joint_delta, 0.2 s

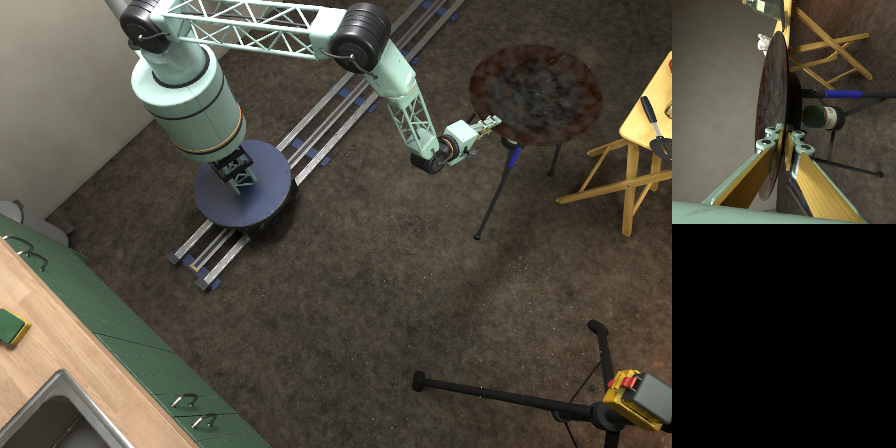R joints 59 79 80 -66 -63 -70, 792 -739 733, 96 -1 -29, -29 0 -96, 4. Torso joints 148. Base. Camera -123 -1192 1981, 18 37 -91, 78 -61 -10

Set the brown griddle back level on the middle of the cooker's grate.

R494484501493514517496 B500500500
